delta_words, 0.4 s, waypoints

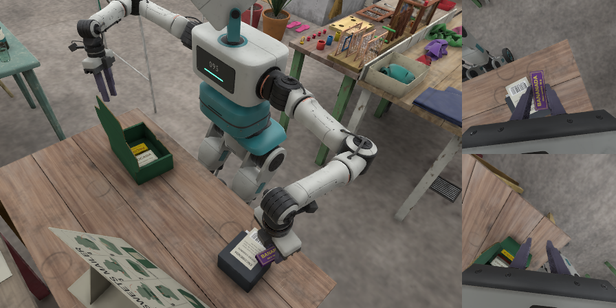R -436 780 1064, 11 98 -14, 29 10 95, 40. L 166 800 422, 13 98 12, 50 4 -86, 34. Base. Camera 1722, 4 71 70, 100 -6 0

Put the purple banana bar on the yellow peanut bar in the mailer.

R right 0 L left 73 up 3 away 72 tipaway 1 cw 25 tipleft 5 close 2 B500500500
